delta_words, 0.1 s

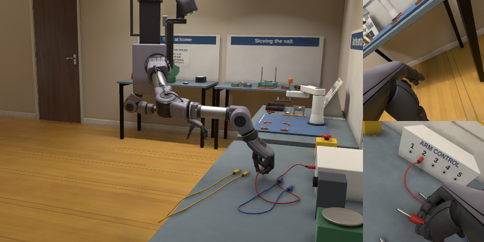R 318 482 1439, -7 98 17, 94 12 -31, 8, tips 15 36 124, 22 60 126, 5 58 125, -12 41 58, -27 38 53. L 110 613 2464, 0 100 0, -100 0 -5, 96, tips 15 12 123, 26 -105 124, 5 -106 125, -16 -106 122, -40 -102 103. Base. Camera 1301, 0 20 98, 100 -2 0

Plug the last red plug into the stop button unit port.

R left 4 up 9 away 2 tipaway 3 cw 10 tipleft 4 close 8t502519492i499489496m500492496r500500499l500501499 L away 1
